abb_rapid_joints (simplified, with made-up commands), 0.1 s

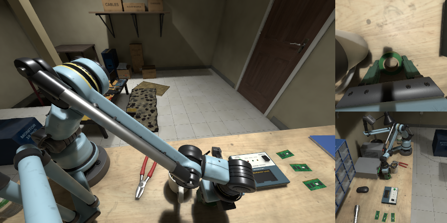R joints 60 45 129 7 93 67, 251 -384 18, 8 11 -99, 80 -60 0, 60. Camera 61 -380 477, 55 55 -63, 71 -71 0
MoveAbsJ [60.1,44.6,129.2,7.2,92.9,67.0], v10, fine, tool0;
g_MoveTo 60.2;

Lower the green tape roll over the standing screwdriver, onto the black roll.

MoveAbsJ [60.3,43.5,122.1,8.0,92.5,71.5], v300, fine, tool0;
g_MoveTo 50.2;
